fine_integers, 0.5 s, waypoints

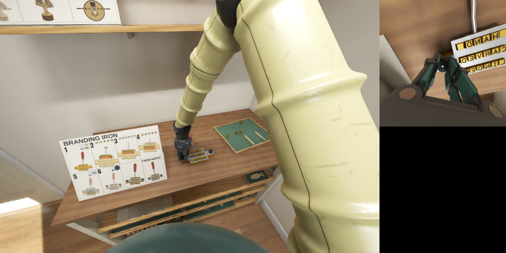R 595 76 50, 0 0 -100, -23 -97 0, 22. Base. Camera 135 6 664, 77 6 -64, 7 -100 0
59526,7623,5013,31196,-3663,-40,2241,0,0,0

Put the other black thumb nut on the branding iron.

59514,7797,5088,26538,-16787,9,1200,4,0,-2
